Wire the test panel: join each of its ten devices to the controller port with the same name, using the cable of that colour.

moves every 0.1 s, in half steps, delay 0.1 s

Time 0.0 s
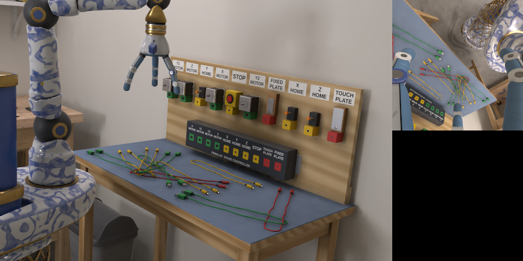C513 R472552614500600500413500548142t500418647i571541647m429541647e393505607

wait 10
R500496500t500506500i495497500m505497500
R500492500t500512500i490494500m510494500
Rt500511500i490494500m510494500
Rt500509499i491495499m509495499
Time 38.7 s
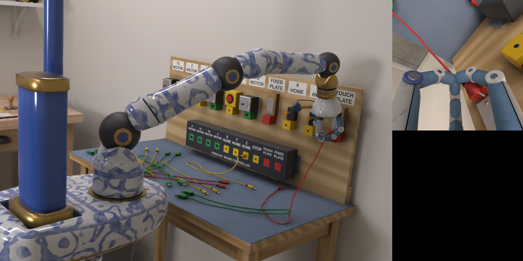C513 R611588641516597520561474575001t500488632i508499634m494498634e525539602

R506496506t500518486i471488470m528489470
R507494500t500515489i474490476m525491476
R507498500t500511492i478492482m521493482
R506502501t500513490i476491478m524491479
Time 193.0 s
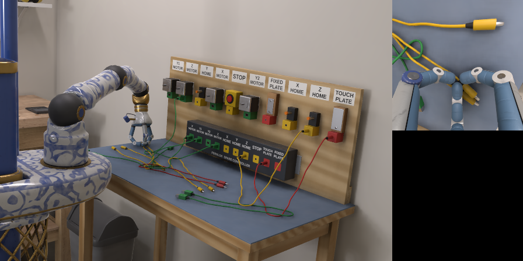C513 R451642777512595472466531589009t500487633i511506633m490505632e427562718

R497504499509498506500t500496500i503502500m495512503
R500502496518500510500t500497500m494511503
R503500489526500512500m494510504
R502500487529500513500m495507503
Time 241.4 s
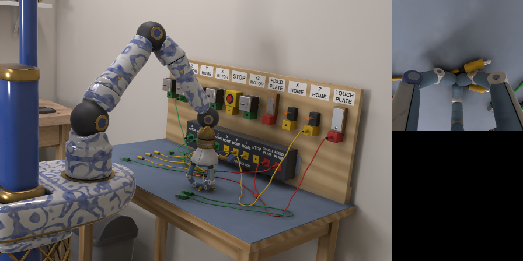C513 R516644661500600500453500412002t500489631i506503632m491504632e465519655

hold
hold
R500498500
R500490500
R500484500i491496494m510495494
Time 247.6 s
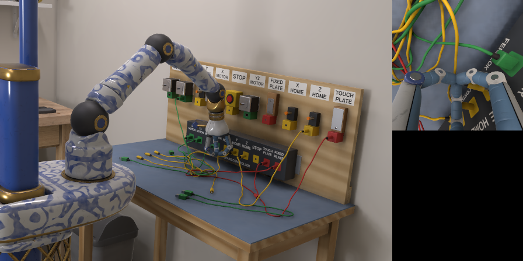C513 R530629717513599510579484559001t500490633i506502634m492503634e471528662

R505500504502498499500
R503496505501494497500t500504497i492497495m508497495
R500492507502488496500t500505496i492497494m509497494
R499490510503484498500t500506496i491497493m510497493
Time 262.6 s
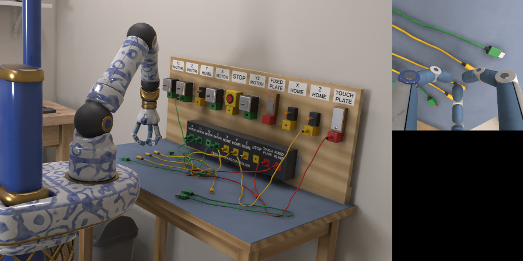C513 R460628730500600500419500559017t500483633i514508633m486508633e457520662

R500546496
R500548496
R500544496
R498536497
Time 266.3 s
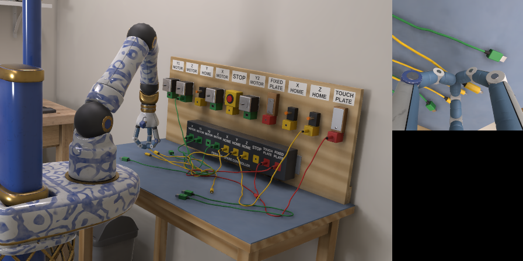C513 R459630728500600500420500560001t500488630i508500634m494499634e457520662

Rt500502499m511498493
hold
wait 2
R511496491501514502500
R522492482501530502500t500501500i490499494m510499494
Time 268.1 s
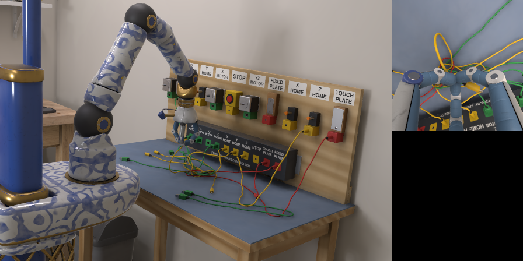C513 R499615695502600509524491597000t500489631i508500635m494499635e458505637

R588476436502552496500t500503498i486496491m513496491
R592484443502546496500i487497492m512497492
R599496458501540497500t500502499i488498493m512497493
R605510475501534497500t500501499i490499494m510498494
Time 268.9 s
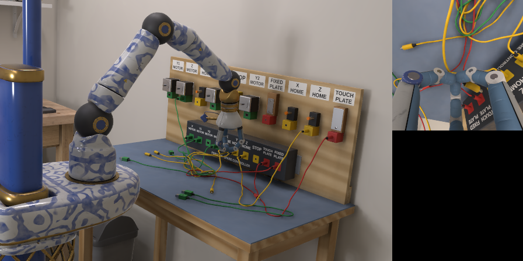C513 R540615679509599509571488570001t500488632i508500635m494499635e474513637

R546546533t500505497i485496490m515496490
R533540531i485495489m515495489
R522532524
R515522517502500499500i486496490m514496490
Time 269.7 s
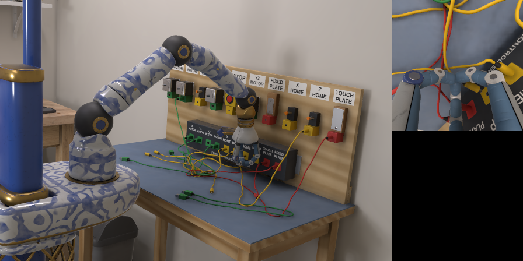C513 R553628687509599509571487570001t500489632i507500636m494499635e486527645

Ri489498493m511498493
Rt500503498i488497492m512497492
R500496504t500504497i487497491m513497491
R501492509t500505497i486496490m514496490
R504494510t500504497i487497491m513497491
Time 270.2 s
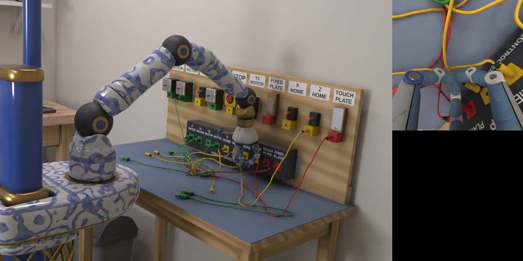C513 R553627687509599509571487570001t500489632i507500636m494499636e486527645

R505498509t500502498i489498493m511498493
R508500505
R506502501
R506502501
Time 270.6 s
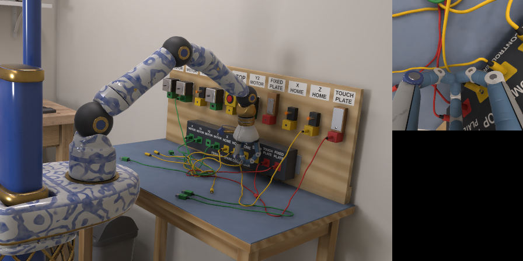C513 R554627689509599509571487570001t500489632i507500636m494499636e487528645

R507502503t500504498i488497492m512498492
R507502503t500504497i487497491m513497491
R504500502t500505497i486496490m514496490
R502496503502498496500t500502498i489498493m511498493
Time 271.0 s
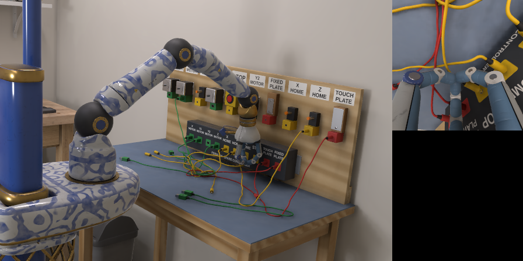C513 R556627689509599509571487570001t500489632i507500636m494499636e488530646

R503492505506496494500
R503490505507494493500t500503498i488498493
R503490505509494492500i487498492m512498492
Rt500505497i487498491m513498491
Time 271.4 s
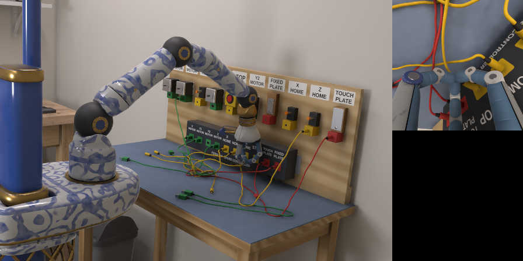C513 R556626690511599512569484571001t500488632i507499636m494498636e487528645

R504494502t500506496i486498490m514498490
Rt500507496i485497489m515497489
R504498502t500507495i484497488m516497488
hold
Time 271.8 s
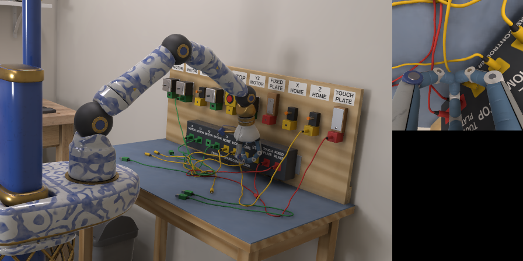C513 R556625690514598515567480571001t500488633i507498635m494498635e486526643

Rt500510493i481495485m519495485
R508500505t500517487i473490473m527490473
R510500508t500524479i466486457m534487457
R512500512t500524478i466487456m534487456
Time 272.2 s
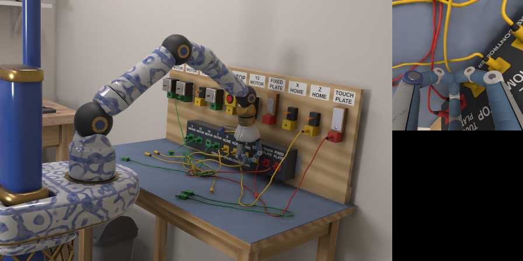C513 R556626690514598515567480571001t500488633i507498635m494497635e487527643

R513500513
R516502514t500524478i467487457m533487457
R519504516
R519502519
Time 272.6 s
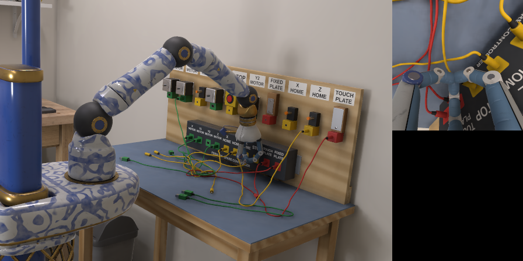C513 R558626692514598515567480571001t500488633i506497635m494496634e488528644

R516498518t500525477
R516496518
R519496516
R521498515m534490458
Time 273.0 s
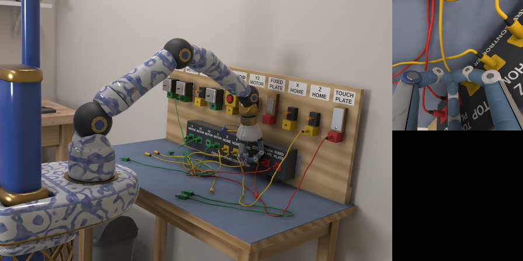C513 R558625692513598514567480571004t500487633i507494634m494494634e488530645

R523504514
R521506515t500527476
R519508516i466491459
R514506510
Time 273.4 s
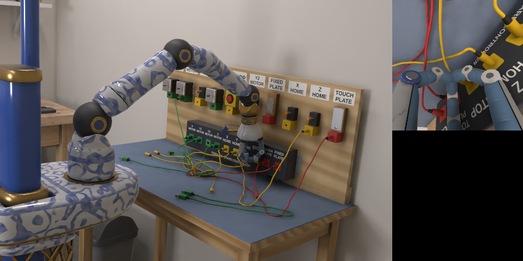C513 R559625693513598514567481572007t500486634i507493633m494493633e489530645

R505506504
R500504500
R499502498
R499500498
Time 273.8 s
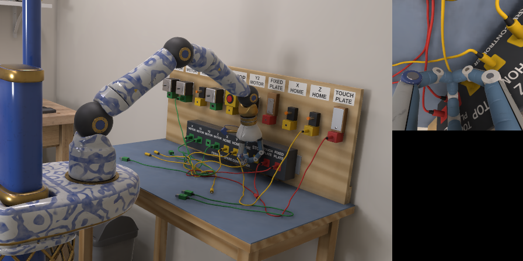C513 R558625692514598515567480571004t500487634i507494634m494494634e488529645

hold
hold
R497500495i466489458
R489500490
R489500490
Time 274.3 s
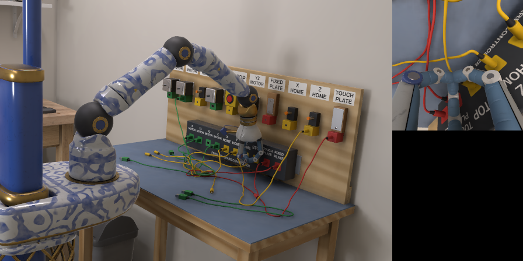C513 R558625692514598515567479571003t500488634i507495634m494495634e487528644

Rt500525476
hold
Rt500525475
Rt500525476m533487458
Rt500519483i473491470m527491470
Rt500505494i491501489m509501489
Rt500495498i506509497m494510497
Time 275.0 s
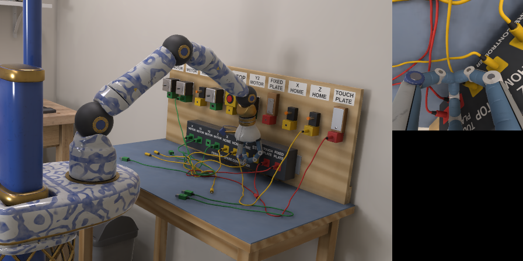C513 R557626691514598515567479571001t500490634i507497634m494497635e487527644

Rt500493500i509509499m491509499
Rt500492500i509510500m490510500
Rt500496500i505505501m495505501
Rt500499500i501502501m499502501
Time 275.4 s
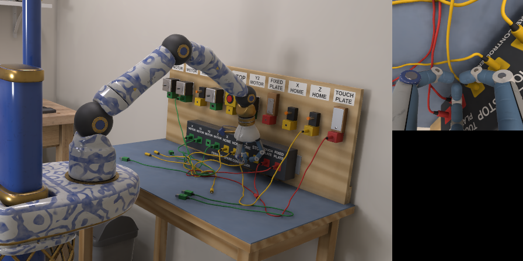C513 R556625690514598515567479571014t500484633i513506632m487506632e486527643

hold
hold
Rt500501500
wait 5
R493488493
R486474485
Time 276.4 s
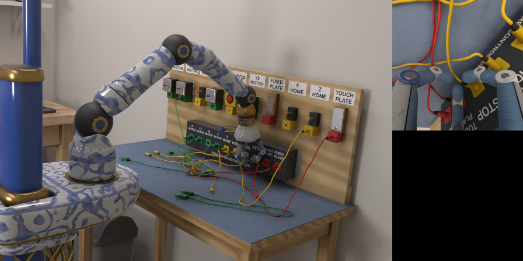C513 R556626690514598515567479571017t500484633i514509633m486508633e486527643

R477462479
R470456474
R465458470498508501500
R467466469498520501500
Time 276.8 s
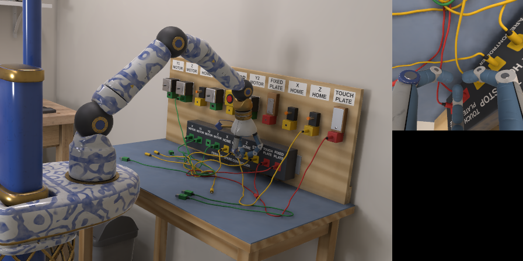C513 R552618686514598515567479571017t500484633i514508633m486508633e481520639

R471476468498532504500
R477484467496542505500
R488490465496550505500
R500492462496556505500
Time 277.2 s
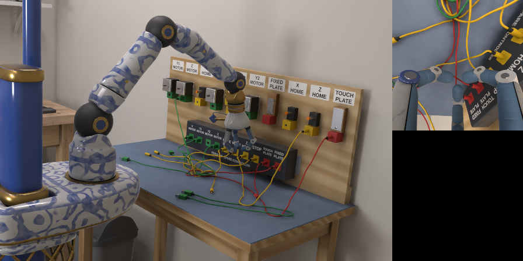C513 R546613680515598512579481558017t500484633i514508633m486508633e473513637

R509494461497562507500
R515498463497564507500
R519500462497568507500
R522502463500570507500
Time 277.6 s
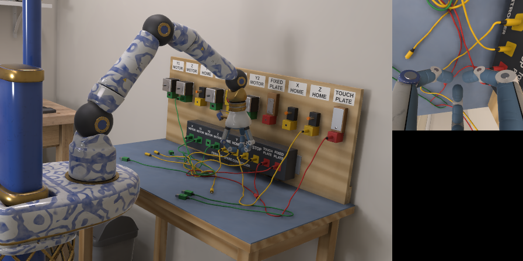C513 R546612671514599502598486515017t500484633i514508633m486508633e472513640

R523506465501570506500
R521510466501570506500
R521514469501568506500
R521520469501568506500
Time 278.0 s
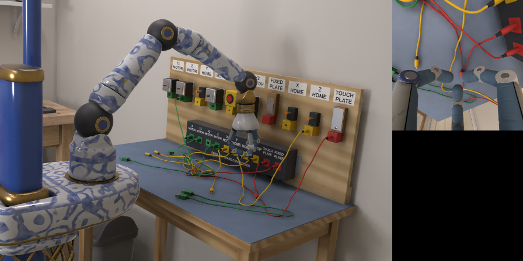C513 R551613663508600497592491463017t500484633i514508633m486508633e476517642

R519522470503566505500
R515522472505562504500
R515524474504558502500
R512526478504552502500
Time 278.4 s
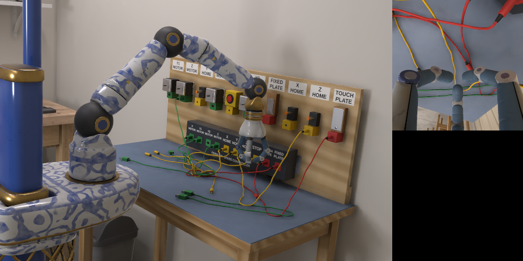C513 R555617656502600497564496423017t500484633i514508633m486508633e481522644

R512526481504546502500
R509524480503538501500
R510522482502524499500
R508520486502510499500
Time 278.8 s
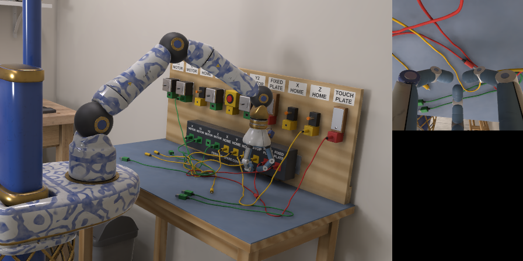C513 R557623652500600499534499406017t500484633i514508633m486508633e485526644

R505512492
R501504497
hold
hold
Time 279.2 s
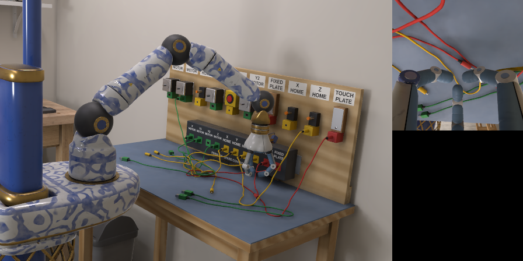C513 R558626650500600500529500404017t500484633i514508633m486508633e486527644

R501508502508502502500t500503500i497498500m503498500
R500518504518502506500t500503498i496497497m504497497
R501528506524504509500t500511493i486492489m514492489
R501534509527504509500t500502499i497498498m503498498
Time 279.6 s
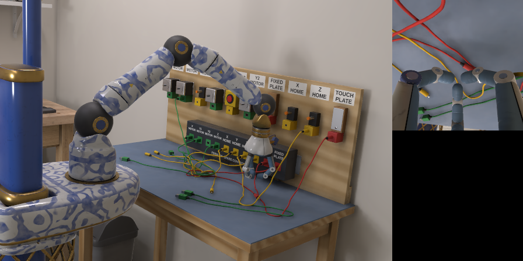C513 R558629651497600508528509404011t500486632i511506631m489506631e488527642

R501538509528504507500t500507496i490494493m510494493
R501540506526504505500t500496504i504503505m496504505
R500538504519502505500
R499532503511502503500
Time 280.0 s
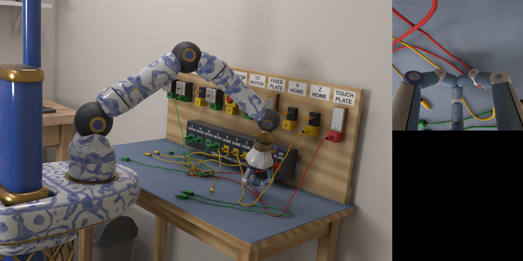C513 R559637653493596527524528407002t500490630i508504630m492504629e495531635

R498526501
R499518498
R502508492
R502502485
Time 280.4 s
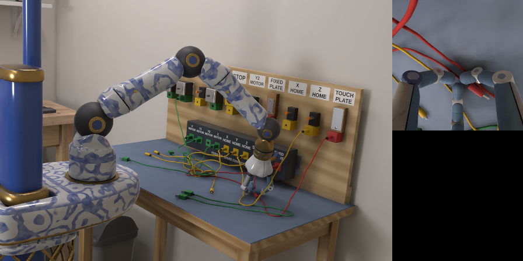C513 R559642653492595530523531408010t500487633i511507633m489507633e498534633

R497500476500502500500
R490500473500506500500
R488500477500506500500
R492500484500504500500
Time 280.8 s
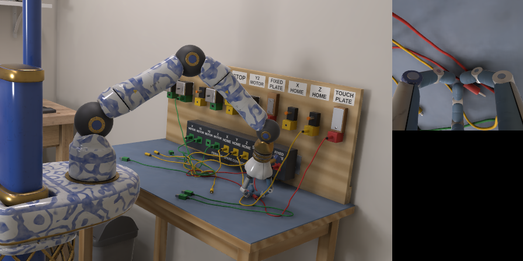C513 R557642649493595530521531407010t500487633i511507633m489507633e498533631

R496500490
R498500497
hold
hold
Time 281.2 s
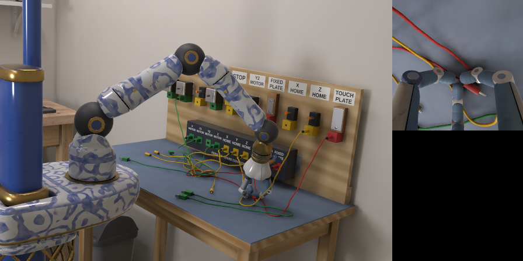C513 R557642647494595530520531407010t500487633i511507633m489507633e497532630

hold
R499498503490500499500t500497500i502501500m498501500
R500496507479500496500t500496500i503502500m497501500
R498496513471500495500t500497500m497501500
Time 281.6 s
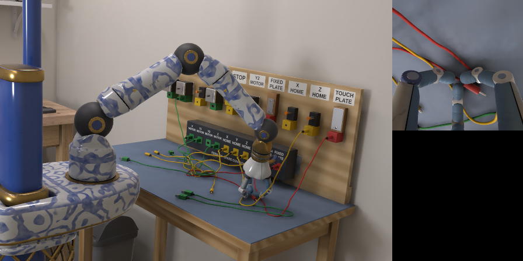C513 R557642647494596526520526406012t500486633i512507633m488507633e497532631

R497496511470500493500
R498496513470500493500
R498496513474500492500
R498498508483500496500
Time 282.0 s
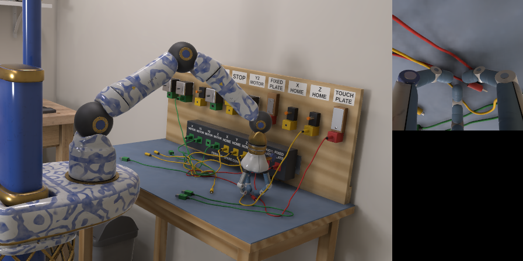C513 R556641649499600505521505402017t500484633i514508633m486508633e491532643

R499500503
R502500499
hold
hold
hold
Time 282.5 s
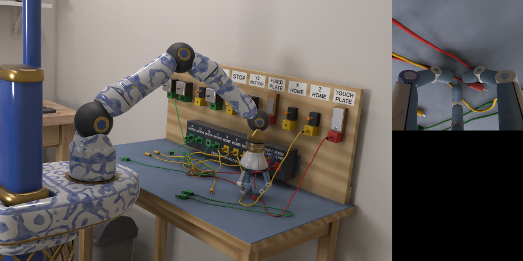C513 R556641650500600500521500402017t500484633i514508633m486508633e490533647

hold
R497502499
hold
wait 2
R501504494500484500500
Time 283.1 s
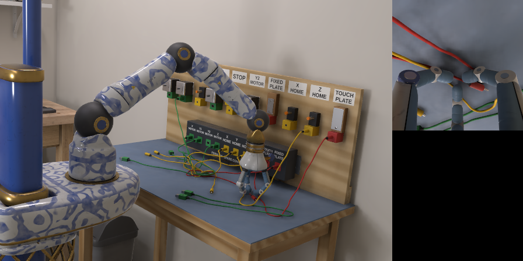C513 R556642650500600500521500402017t500484633i514508633m486508633e489533647

R502510487500470500500
R503514489500476500500
R500514496500488500500
R499510498
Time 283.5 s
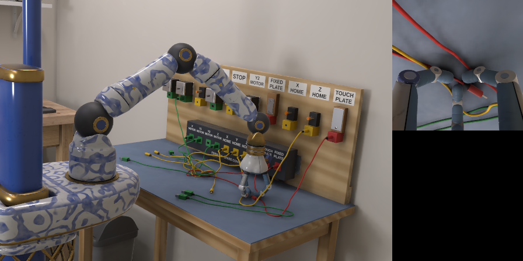C513 R556643648500600500535500406017t500484632i514508633m486508633e491533645

hold
Rt500499502
Rt500499503
Rt500498502i498498500m503499500
Ri496497500m505498500
Ri496497500
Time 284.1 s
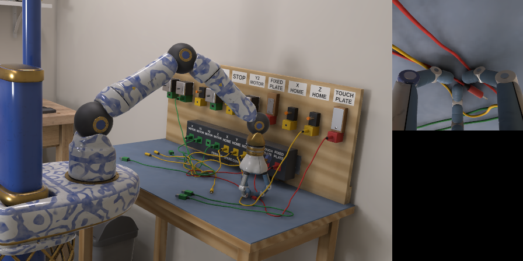C513 R556644648500600500536500407016t500484631i514509633m486508633e491533645

Ri496497500m505497500
Ri495497500m504497500
Rm504497500
Ri495497500m505497500
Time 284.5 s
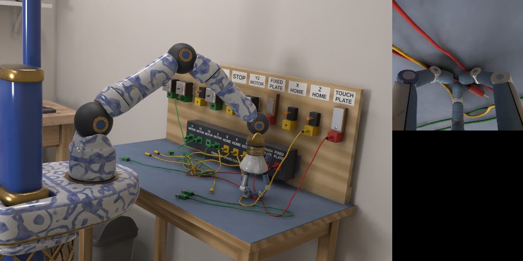C513 R556644648500600500536500407009t500483631i509505633m492505633e491533645

Ri495497499m505497499
Ri497498499m505497499
Rt500501500i497498497m503498497
Rt500504499i493497495m507496495
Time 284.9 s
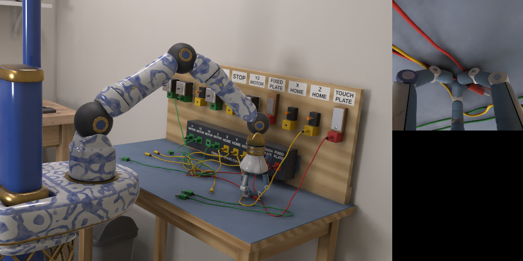C513 R556643648500600500536500407007t500482632i508504634m493504634e491533645

Rt500506498i490495492m510494492
Rt500507497i489494491m511494491
Ri489494492
hold
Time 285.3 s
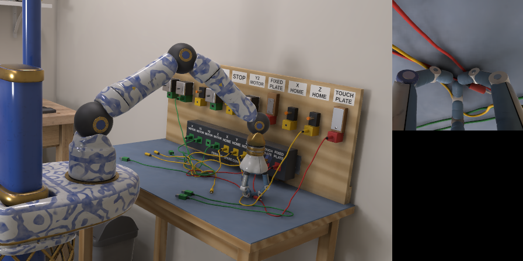C513 R556644648500600500536500407006t500484631i508504633m493504634e491533645

hold
hold
R498500501
R498492501
R500484500500500500500t500503499i488496492
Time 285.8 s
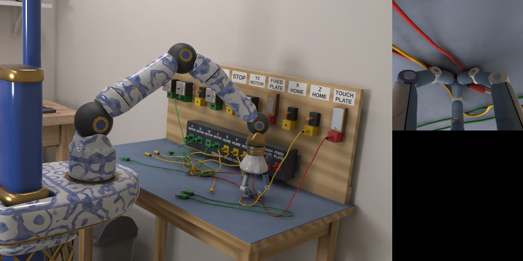C513 R556644648500600500536500407003t500487630i508502633m493502633e491533645

R500478500t500502500m512497492
R500472500
R500468500
R500462500t500502499i488497492m513497492
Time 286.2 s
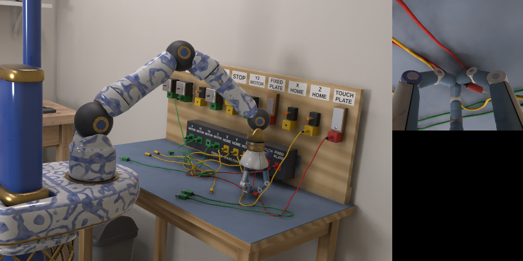C513 R556639648500600500536500407001t500489629i508501633m493500633e489531645

R500460500
R500464500i487497492
R500472500m513497492
R500484500
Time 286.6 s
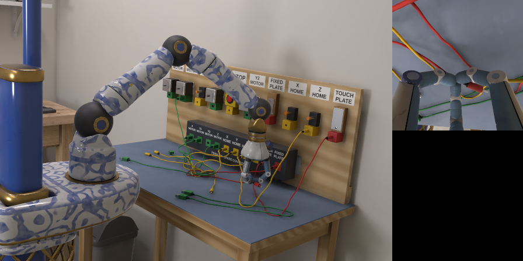C513 R556631648500600500536500407001t500489629i508500633m493500633e487527644

Rt500503499i487497492
hold
Rm513496491
hold
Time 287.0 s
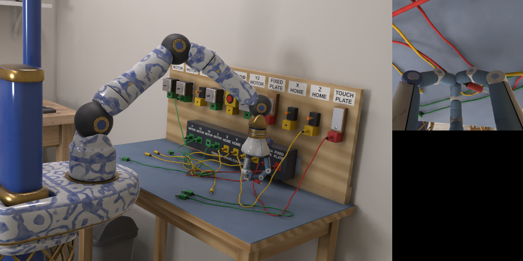C513 R556629648500600500536500407001t500489630i508500634m493500634e486526643

Ri486497491m514496491
hold
Rt500503498
Ri486497491
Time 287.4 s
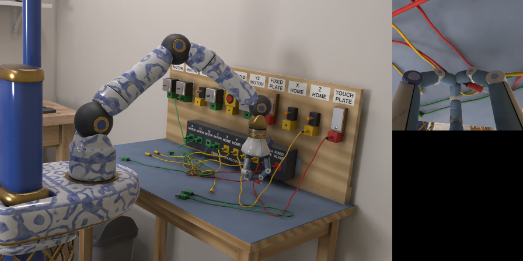C513 R556629648500600500536500407001t500489630i508500634m493500634e486526643

R500496500500496500500t500504498
R498488504499482498500
R493478507497468499500
R490470511497458499500i486496490
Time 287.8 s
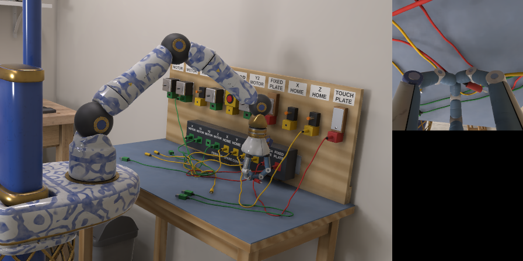C513 R556628648500600500541500409001t500490631i508500634m493500634e485525643

R490464514496450498500
R486458516495444496500
R483452518495440496500m515496490
R480450522498436497500
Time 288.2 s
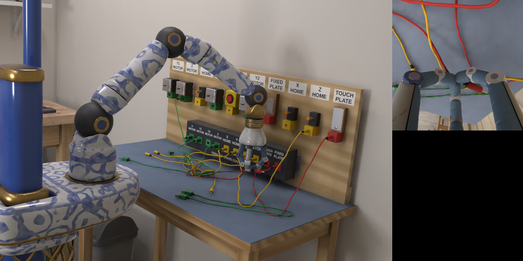C513 R554621651503600497571496430001t500490631i508500634m493499634e481520641

R480446524498434497500
R476444526498434497500
R473444533499432494500
R470448535499432494500i485496490
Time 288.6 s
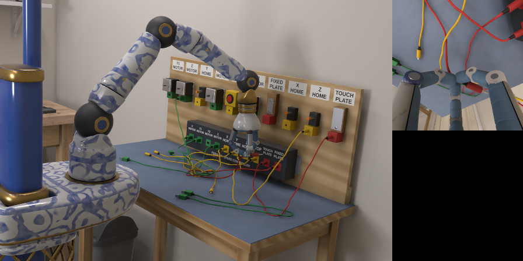C513 R549609656508600498596492472001t500489631i508500634m493499634e473513638

R469452538500432496500
R474456542501436497500
R481460545502438496500
R492466545502444496500
